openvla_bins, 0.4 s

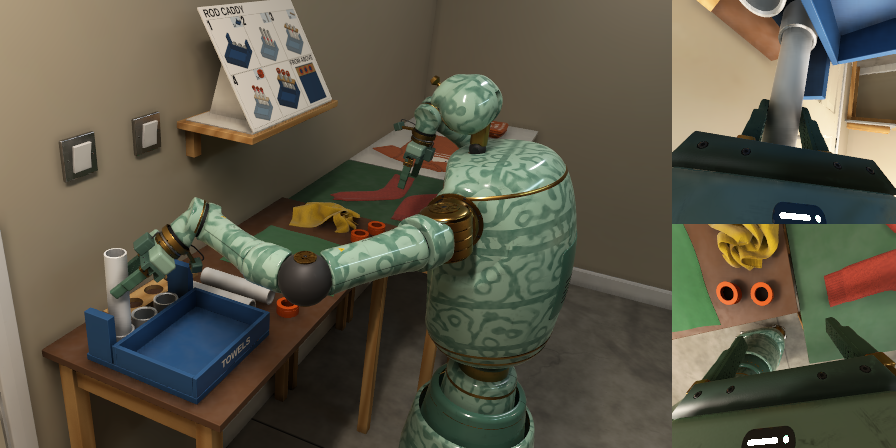R 215 -135 1830, -25 85 47, 42 -35 84, 110. L -430 120 1215, -79 61 -1, 33 41 -85, 41. Base. Camera 805, 7 -91 -42

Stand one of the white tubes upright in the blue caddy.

128 128 128 128 128 128 255 127 146 136 128 128 128 1 128 128 128
